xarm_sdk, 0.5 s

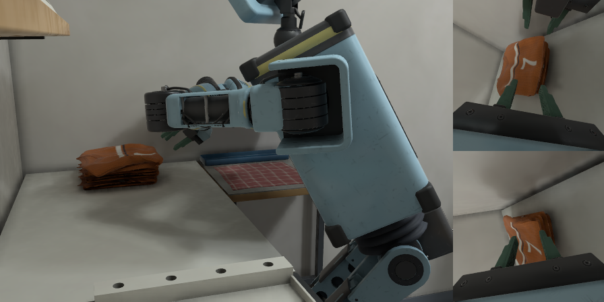R 574 -315 938, 73 20 -66, -58 -33 -74, 44. L 497 -187 938, 81 -16 -56, -58 -32 -75, 45. Base. Camera -13 1209 1251, 23 -95 -23, -97 -23 -1
right.set_servo_cartesian([574.0, -315.3, 938.2, -131.5, -7.2, -68.2])
right.set_gripper_position(344)
left.set_servo_cartesian([497.3, -187.0, 937.9, -127.0, -20.7, -86.3])
left.set_gripper_position(347)
base.move(0.0, 0.0, 0.0)

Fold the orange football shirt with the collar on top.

right.set_servo_cartesian([567.9, -324.4, 899.8, -125.0, -5.8, -68.5])
right.set_gripper_position(321)
left.set_servo_cartesian([491.0, -193.7, 901.5, -121.2, -17.1, -87.0])
left.set_gripper_position(323)
base.move(-0.1, 0.0, 0.0)
